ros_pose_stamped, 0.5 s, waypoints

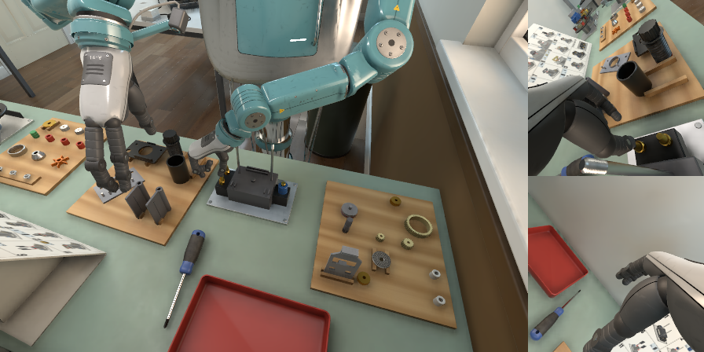R 530 -199 305, 0 0 -100, 100 0 0, 96, tips 15 -12 123, 21 106 124, 4 106 125. L 363 -152 87, -1 0 -100, -12 99 0, 17, tips 16 -24 125, 15 -69 126, 6 -43 74. Base. Camera 801 1 567, -67 -3 -74, -5 100 1
right_pose: {position: {x: 0.5298, y: -0.1993, z: 0.3055}, orientation: {x: 0.707, y: 0.707, z: 0.000, w: 0.000}}
right_gripper: {position: 0.0960}
right_thumb: {thumb_x: 0.0150, thumb_y: -0.0120, thumb_z: 0.1231}
right_index: {index_x: 0.0212, index_y: 0.1056, index_z: 0.1243}
right_middle: {middle_x: 0.0040, middle_y: 0.1063, middle_z: 0.1253}
left_pose: {position: {x: 0.3633, y: -0.1525, z: 0.0873}, orientation: {x: 0.060, y: -0.998, z: 0.001, w: 0.004}}
left_gripper: {position: 0.0169}
left_thumb: {thumb_x: 0.0163, thumb_y: -0.0245, thumb_z: 0.1248}
left_index: {index_x: 0.0153, index_y: -0.0692, index_z: 0.1258}
left_middle: {middle_x: 0.0064, middle_y: -0.0435, middle_z: 0.0741}
base: {forward: 0.0000, left: 0.0000, turn_left: 0.000}

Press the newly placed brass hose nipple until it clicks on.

right_pose: {position: {x: 0.5310, y: -0.1993, z: 0.3050}, orientation: {x: 0.707, y: 0.707, z: 0.000, w: 0.000}}
left_pose: {position: {x: 0.3628, y: -0.1493, z: 0.0723}, orientation: {x: 0.060, y: -0.998, z: -0.001, w: -0.001}}
left_gripper: {position: 0.0259}
left_thumb: {thumb_x: 0.0123, thumb_y: -0.0167, thumb_z: 0.1259}
left_index: {index_x: 0.0152, index_y: -0.0694, index_z: 0.1258}
base: {forward: -0.0004, left: 0.0003, turn_left: 0.000}
